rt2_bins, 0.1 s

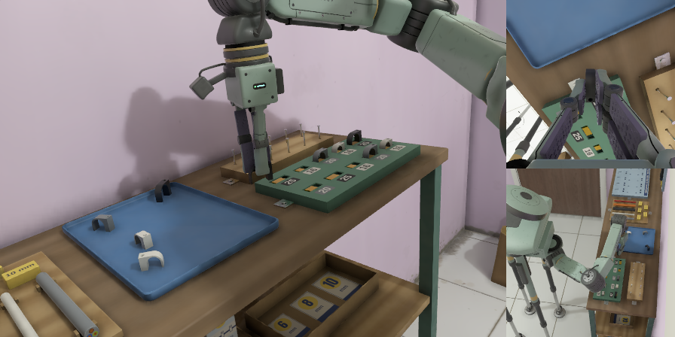R 588 129 70, 1 1 -100, 91 -42 1, 11. Base. Camera 150 525 268, 71 -62 -33, -68 -72 -13

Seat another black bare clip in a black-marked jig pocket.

0 118 109 128 128 128 147 241 128 128 128
